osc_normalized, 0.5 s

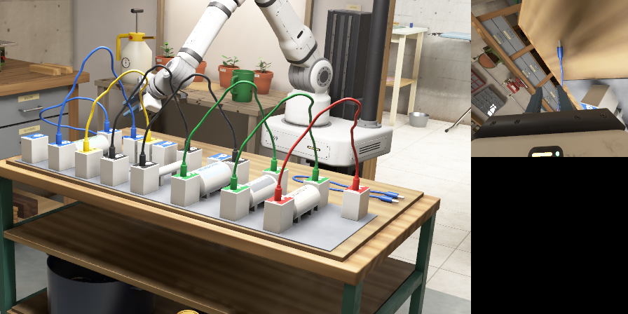R 602 -253 987, 12 -81 -58, 41 57 -72, 28. Base. Camera 1876 1263 1424, -73 -63 -28, -66 75 6

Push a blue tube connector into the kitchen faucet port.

[-0.039, -0.053, -0.012, 0.134, -0.326, -0.436, 0.49, 0.000, 0.000, 0.000]
